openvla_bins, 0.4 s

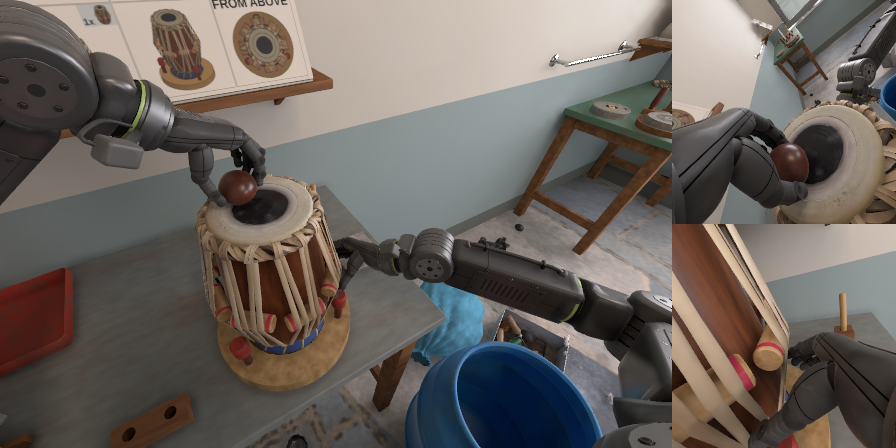R -19 93 549, -76 62 17, -37 -64 67, 81, tips 13 -11 103, 18 89 104, 3 90 105, -10 90 102, -24 88 85. L -127 -48 373, 10 66 74, -71 57 -41, 42, tips 12 -11 104, 17 -65 105, 4 -67 105, -11 -62 102, -23 -63 92. Base. Head -14 43. Camera 1290, 0 -73 -68

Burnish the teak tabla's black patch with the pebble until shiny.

128 128 128 128 128 128 255 128 128 128 128 128 128 128 128 128 128 128 128 128 128 128 128 127 127 128 128 128 134 127 156 136 129 113 131 128 118 130 127 123 129 128 127 128 128 128 128 128 128
